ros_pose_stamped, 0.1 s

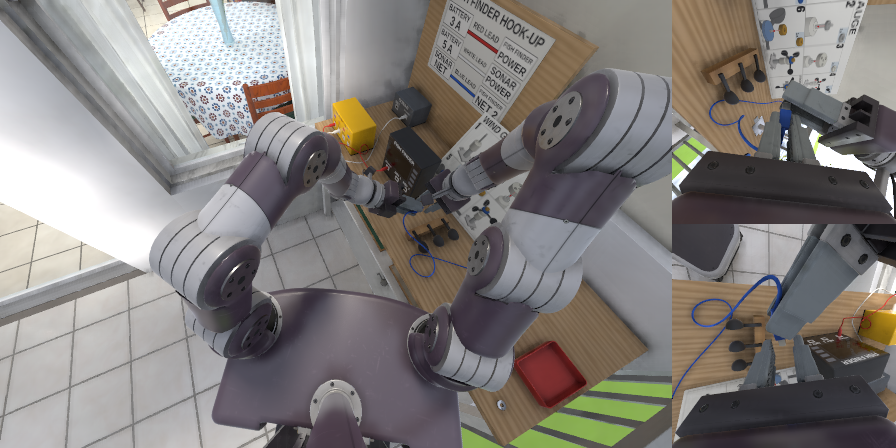R 436 -195 213, 25 24 -94, 67 66 35, 28. L 407 -159 225, 11 -87 -47, 1 -47 88, 15. Base. Camera 8 7 807, 49 6 -87, 12 -99 0
right_pose: {position: {x: 0.4358, y: -0.1954, z: 0.2132}, orientation: {x: 0.380, y: 0.908, z: 0.161, w: 0.072}}
right_gripper: {position: 0.0279}
left_pose: {position: {x: 0.4070, y: -0.1592, z: 0.2247}, orientation: {x: 0.857, y: 0.033, z: 0.047, w: 0.512}}
left_gripper: {position: 0.0149}
base: {forward: 0.0000, left: 0.0000, turn_left: 0.000}

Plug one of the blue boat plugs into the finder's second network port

right_pose: {position: {x: 0.4356, y: -0.1953, z: 0.2132}, orientation: {x: 0.379, y: 0.908, z: 0.161, w: 0.072}}
left_pose: {position: {x: 0.4005, y: -0.1489, z: 0.2249}, orientation: {x: 0.860, y: 0.023, z: 0.056, w: 0.507}}
left_gripper: {position: 0.0000}
base: {forward: 0.0000, left: -0.0001, turn_left: 0.000}
